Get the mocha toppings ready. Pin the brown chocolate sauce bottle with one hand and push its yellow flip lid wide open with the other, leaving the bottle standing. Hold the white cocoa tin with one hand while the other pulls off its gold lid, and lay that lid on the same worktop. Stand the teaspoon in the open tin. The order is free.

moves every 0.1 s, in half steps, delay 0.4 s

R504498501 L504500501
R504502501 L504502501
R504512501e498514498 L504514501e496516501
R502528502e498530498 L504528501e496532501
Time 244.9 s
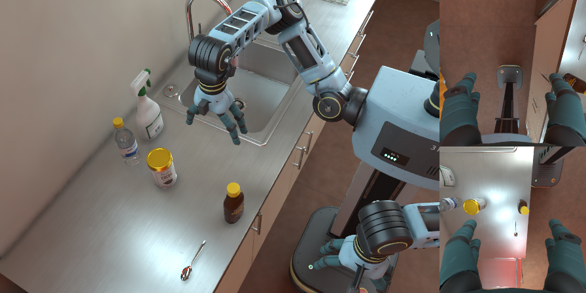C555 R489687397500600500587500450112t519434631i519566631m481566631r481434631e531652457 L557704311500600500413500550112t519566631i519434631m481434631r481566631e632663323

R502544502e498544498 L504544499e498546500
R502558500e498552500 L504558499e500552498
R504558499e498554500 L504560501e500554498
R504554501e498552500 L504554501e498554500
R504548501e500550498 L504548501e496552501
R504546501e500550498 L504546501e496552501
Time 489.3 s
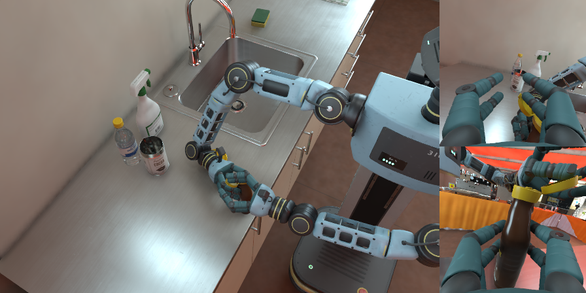C555 R505766395565493424425476438024t519485629i519525632m481519630r481478630e508708459 L494738382412500547546479586030t519523631i519477631m481476631r481524631e614727333

hold
hold
hold
Lr500499500
hold
Lr500499499
hold
hold
hold
hold
hold
hold
Lr500500501
hold
hold
hold
hold
hold
hold
hold
hold
Lr500500499
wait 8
L502498500t500506500i500494500m500495500r500506501
L506492501
L516486499t500517500i500483500m500484500r500517500
L530480495t500526500i500473500m500474500r500526500
L546480486t500534500i500465500m500465500r500534500
R500510502 L561480477i500472499m500472499r500528499
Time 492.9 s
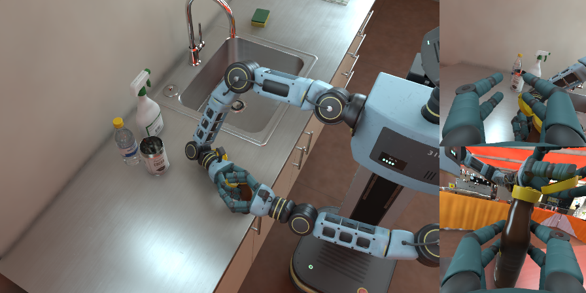C555 R505766395565493424425476438024t519485629i519525632m481519630r481478630e508708459 L494738382412500547546479586032t519525631i519476631m481475631r481525631e614727332

R500506502 L574484469496498503500t500514499r500517499
R500502502 L582488461492494503500
R501496504502502500500 L587492454487490506500e587564464
R500490502 L591494449483488509500e593570475
R500488502500508500500 L590496447479486510500m500499500e593568486
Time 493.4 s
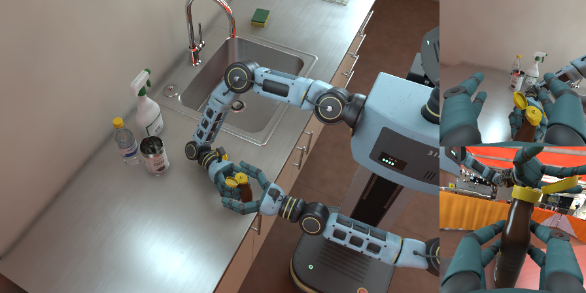C555 R505766395565493424425476438024t519485629i519525632m481519630r481478630e508708459 L502734380411500547545479587104t519561632i519441632m481441632r481559632e621730325

R502488500500516500500 L584496449479486510500e588558493
R504490497500524500500 L570496459483488509500e571544500
R503492495500530500500 L550498471487492506500e550532505
R503496495500534500500 L530500485
R501498496500538500500
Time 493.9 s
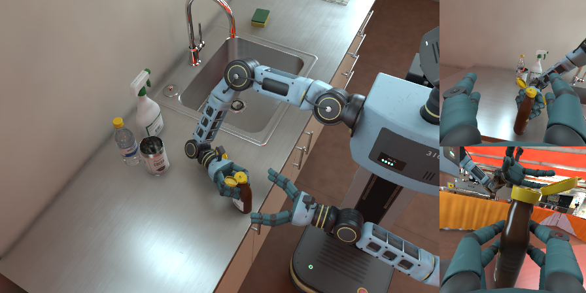C555 R504765395563494423424477439023t518485629i519524632m481518629r481478631e509706460 L520732370408501539539490591112t519566631i519434631m481434631r481566631e640744317

R501498494500538500500i500468486
R501498494500538500500
R503498493500538500500
R503498493500538502500
R503496493500536502500
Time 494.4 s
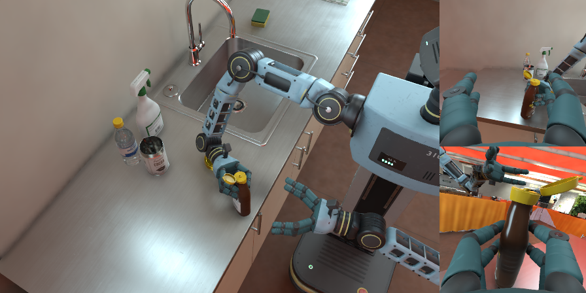C555 R504764394544494410412477458023t518485629i519523632m481517629r481477631e512701464 L530732363406501534534500594112t519566631i519434631m481434631r481566631e651751318

R503496491500536500500
R503496491500536500500
R503498491500538500500
R503498491500538500500
R503498491500538500500
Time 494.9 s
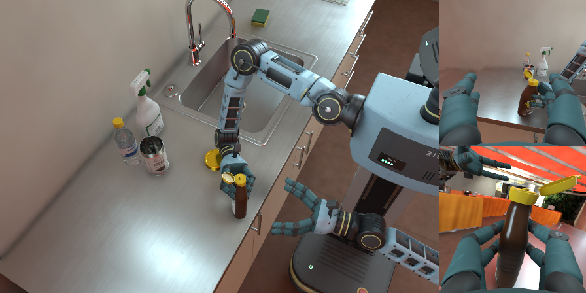C555 R503764392516495401404477486022t518484629i519523632m481517629r481477631e514696467 L530732363406500534534499594112t519566631i519434631m481434631r481566631e651751318

R502498489500536500500
R502496489500536502500
R500496490500536502500
R500496490500538500500
R502498489500538500500
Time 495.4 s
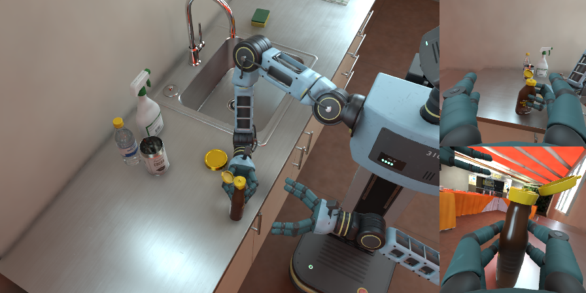C555 R502764390487494401404477514022t518484629i519523632m481517629r481477631e516695469 L530732363406500534534499594112t519566631i519434631m481434631r481566631e651751318

R502498489500538500500
R500498490500536500500
R500498490500532500500
R503498491502526500500
R503498495502518500500
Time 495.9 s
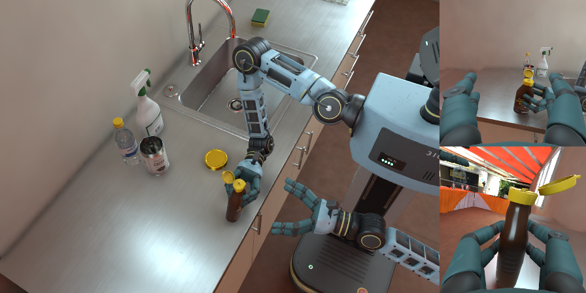C555 R501764387459494409412477541023t518484629i519523632m481517629r481477631e515698468 L530732363406500534534499594112t519566631i519434631m481434631r481566631e651751318

R504498497500510500500
hold
R502496500500502500500
Rt501515494
hold
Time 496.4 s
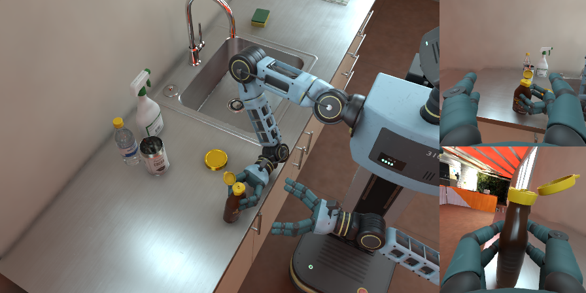C555 R500764385439495421424477560022t518484629i519522632m481517629r481477631e513703466 L530732363406501534534499594112t519566631i519434631m481434631r481566631e651751318

hold
hold
L506498501
hold
L506498501
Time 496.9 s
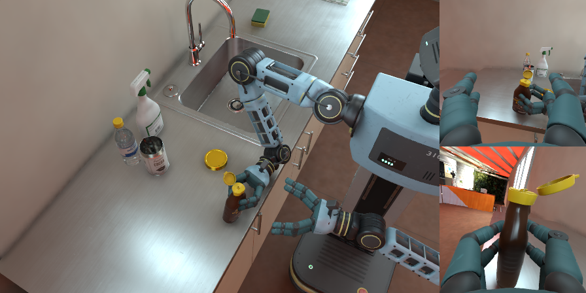C555 R500764385437495422425477562022t518484629i519522632m481517629r481477631e512704465 L530732363406500534534499594112t519566631i519434631m481434631r481566631e651751318

hold
L504498501
hold
hold
hold
hold
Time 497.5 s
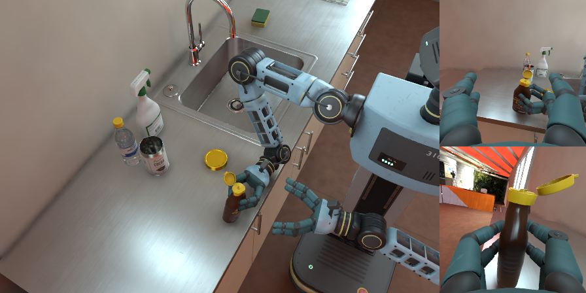C555 R500764385437495422425477562022t518484629i519522632m481517629r481478631e512704465 L530732363406500534534499594112t519566631i519434631m481434631r481566631e651751318

hold
hold
hold
hold
hold
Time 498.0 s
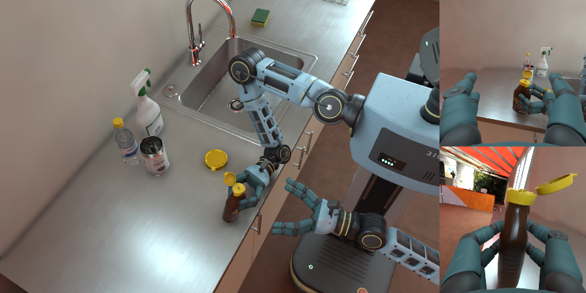C555 R500764385437495422425477562022t518483629i519522632m481517630r481479631e512704465 L530732363406500534534499594112t519566631i519434631m481434631r481566631e651751318

hold
hold
hold
hold
hold
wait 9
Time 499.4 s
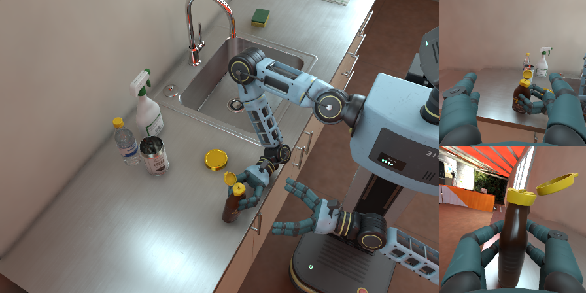C555 R500764385437495422425477562022t518483629i519522632m481518630r481479631e512704465 L530732363406500534534499594112t519566631i519434631m481434631r481566631e651751318

hold
hold
hold
hold
hold
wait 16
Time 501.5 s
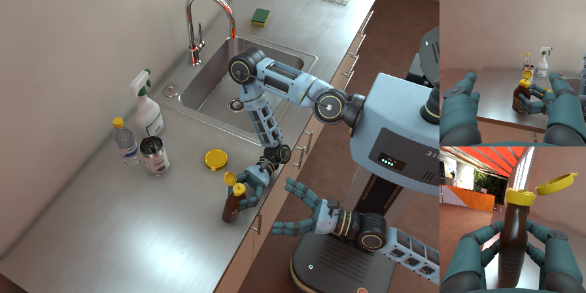C555 R500764385437495422425477562022t518483629i519521632m481518630r481479631e512704465 L530732363406500534534499594112t519566631i519434631m481434631r481566631e651751318

hold
R504498501
hold
hold
hold
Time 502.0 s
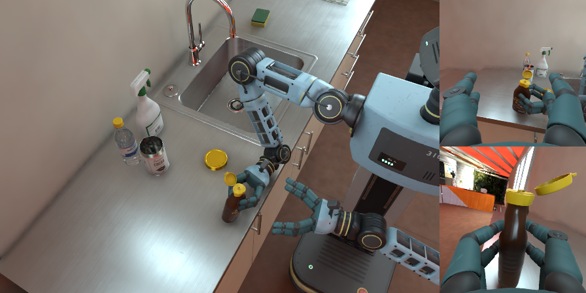C555 R500764385437495422425477562022t518483629i519521632m481518630r481479631e512704465 L530732363406500534534499594112t519566631i519434631m481434631r481566631e651751318

hold
hold
hold
R502498502500500502500
hold
hold
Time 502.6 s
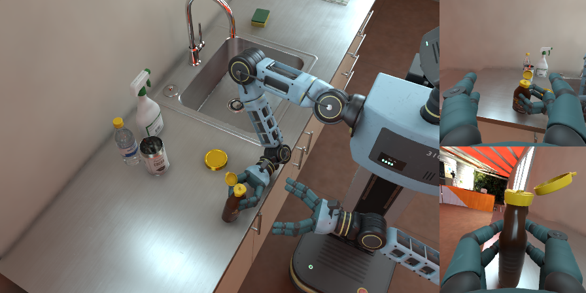C555 R500764385437495422425477562022t519483629i519521632m481518630r481479631e512704465 L530732363406500534534499594112t519566631i519434631m481434631r481566631e651751318

hold
hold
hold
hold
hold
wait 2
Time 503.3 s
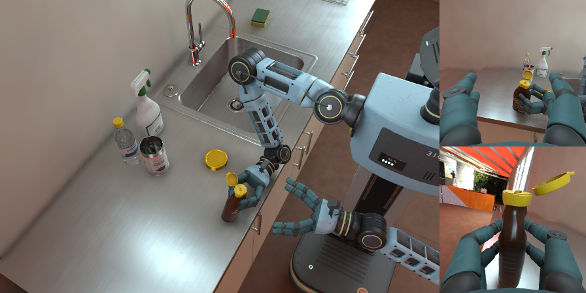C555 R500764385437495422425477562021t519483629i519520632m481518630r481480630e512704465 L530732363406500534534499594112t519566631i519434631m481434631r481566631e651751318

R502498502500500500500
R500496502499500496500
R498496500499500492500
R496496501498500488500
R496496501498500486500
R496496503500500488500
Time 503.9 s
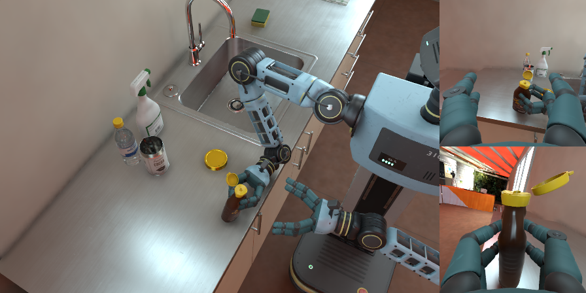C555 R500764385437495422425477562020t519483629i519520632m481518630r481480630e512704465 L530732363406500534534499594112t519566631i519434631m481434631r481566631e651751318

R498500502500500490500
R500502502
R502504500
R502506500
R504506501
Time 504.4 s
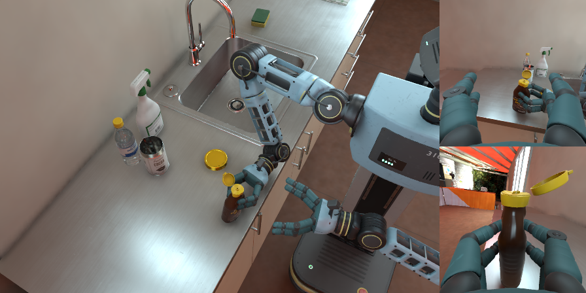C555 R499764385437501422423485562020t519483629i519519631m481518630r481480630e514701467 L530732363406500534534499594112t519566631i519434631m481434631r481566631e651751318

R502496502
hold
hold
R504498501
hold
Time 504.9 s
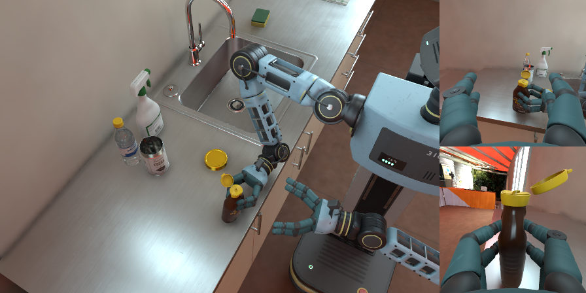C555 R498764385437501422423486562020t519483629i519520632m481518630r481480630e514701467 L531732363406500534534499594112t519566631i519434631m481434631r481566631e651751318

hold
hold
hold
hold
hold
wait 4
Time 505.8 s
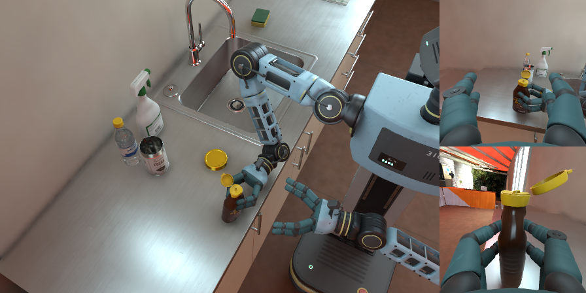C555 R498764385437502422423487562020t519483629i519519631m481518630r481480630e514701467 L530732363406500534534499594112t519566631i519434631m481434631r481566631e651751318

hold
R503500504500500498500
R501500504499500496500
R499500504497500494500
R496500503497500492500
hold
R498500502499500494500i500473487
Rt499507498i500482493m500486495r500516494
Rt499491501i500503498m500505500r500497499
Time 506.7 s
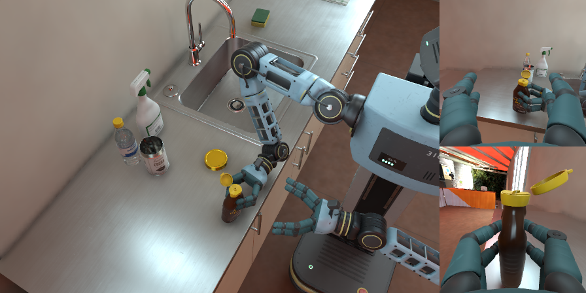C555 R498764385437502422423489562020t519483629i519520631m481518630r481480630e514700467 L530732363406500534534499594112t519566631i519434631m481434631r481566631e651751318

Rt500480501i500517499m500519501r500483500
Rt500480501i500518499m500520501r500482500
Rt500484500i500517499m500518500r500483500
Rt500494500i500508500m500508500r500492500
R504498501t500499500i500502500m500502500r500498500
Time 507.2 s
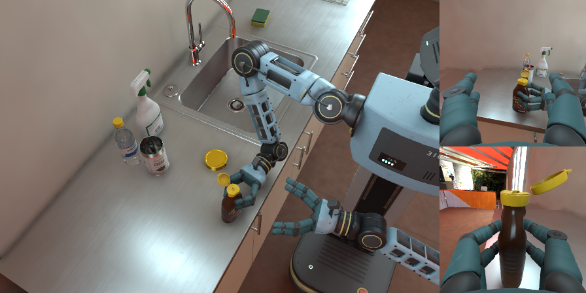C555 R497764386437504422422492562026t519480630i519522632m481521630r481478631e515699468 L530732363406500534534499594112t519566631i519434631m481434631r481566631e651751318

Rt500501500m500499500
Rt500501500
Rr500501500
hold
hold
